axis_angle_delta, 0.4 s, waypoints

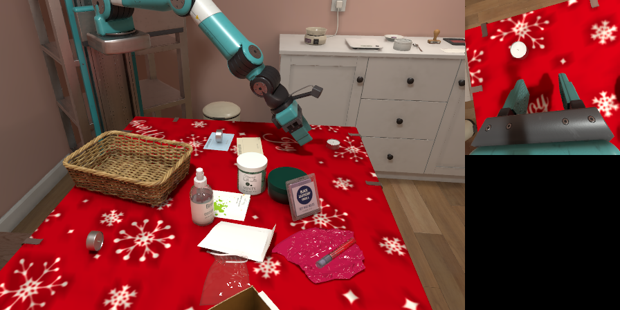R 881 146 60, 45 42 -79, 68 -73 0, 54. Camera 1448 -553 512, -68 53 -51, 62 79 0

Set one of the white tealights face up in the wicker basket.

position: 1.4 6.4 -1.9; rotation: 0.64 -0.75 -0.19 14.3
